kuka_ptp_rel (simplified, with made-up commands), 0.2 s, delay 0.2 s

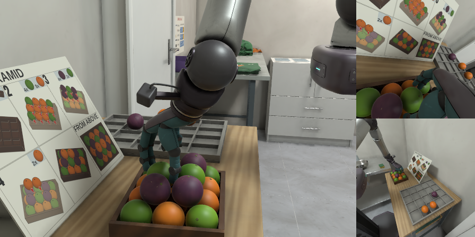R joints -36 59 19 93 109 -58 -37, 456 303 927, 0 0 -100, 75 -66 0, 60, tips 15 9 124, 23 84 125, 6 84 125, -10 40 66, -21 39 60. Torso joints 830. Base. Camera 306 929 1205, 18 -95 -27, -98 -19 1

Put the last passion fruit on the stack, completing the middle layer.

PTP_REL {A1 4.51, A2 -2.85, A3 -1.10, A4 3.58, A5 -1.48, A6 2.85, A7 -1.09}
GRIP(65.5)
